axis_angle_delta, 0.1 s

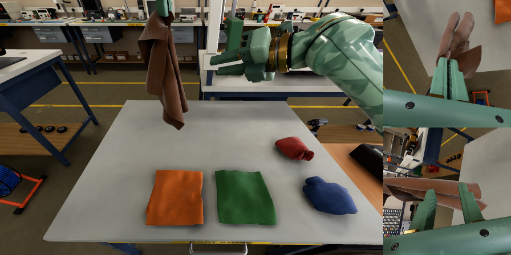R 577 -70 1128, 52 78 -35, 35 -57 -74, 32. L 565 53 1245, 25 0 -97, -83 51 -22, 3. Base. Head 0 43. Camera 197 0 1268, 73 0 -68, 0 -100 0

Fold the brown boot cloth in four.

right position: -1.8 0.6 2.0; rotation: 0.41 -0.58 0.70 8.5
left position: 0.0 0.0 0.0; rotation: 0.37 -0.17 0.92 0.1; gripper: 0.0
base: 0.0 0.0 0.0
